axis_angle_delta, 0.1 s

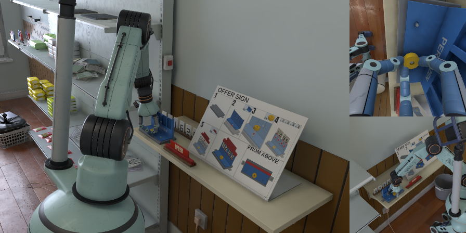R 366 343 890, 18 -10 -98, 89 -41 20, 17, tips 0 -14 145, 17 19 145, -9 -3 143. Base. Camera -404 -780 1527, 57 72 -38, 79 -61 3

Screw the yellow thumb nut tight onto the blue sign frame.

position: 0.1 0.0 -0.1; gripper: 0.2; thumb: 0.0 2.2 -1.3; index: -2.6 -2.6 -2.0; middle: 2.9 -0.9 -2.3
base: 0.0 0.0 0.0
